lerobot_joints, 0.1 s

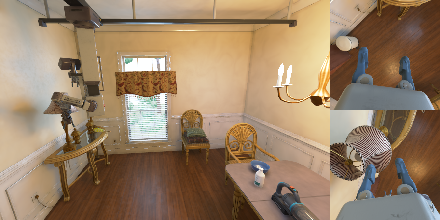R joints 160 15 -56 47 56 -99 148, 243 -559 907, 12 -21 -97, -98 -20 -8, 45. L joints 118 7 58 121 38 2 126, 293 -14 498, 10 -31 -95, -96 -27 -2, 72. Torso joints 829. Base. Camera -55 1711 1006, -42 -88 -24, -90 43 -2
{"right_j1.pos": 160.1, "right_j2.pos": 15.5, "right_j3.pos": -56.5, "right_j4.pos": 47.0, "right_j5.pos": 55.8, "right_j6.pos": -99.2, "right_j7.pos": 148.0, "right_grip.pos": 62, "left_j1.pos": 117.6, "left_j2.pos": 7.0, "left_j3.pos": 58.3, "left_j4.pos": 121.4, "left_j5.pos": 37.8, "left_j6.pos": 1.9, "left_j7.pos": 126.3, "left_grip.pos": 100, "t1.pos": 828.6, "forward.pos": 0.0, "left.pos": 0.0, "turn_left.pos": 0.0}

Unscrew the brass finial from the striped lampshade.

{"right_j1.pos": 160.1, "right_j2.pos": 15.5, "right_j3.pos": -56.4, "right_j4.pos": 47.0, "right_j5.pos": 55.9, "right_j6.pos": -99.2, "right_j7.pos": 148.0, "right_grip.pos": 63, "left_j1.pos": 117.7, "left_j2.pos": 7.0, "left_j3.pos": 58.3, "left_j4.pos": 121.3, "left_j5.pos": 37.9, "left_j6.pos": 1.8, "left_j7.pos": 126.3, "left_grip.pos": 100, "t1.pos": 828.7, "forward.pos": 0.0, "left.pos": -28.8, "turn_left.pos": 6.6}
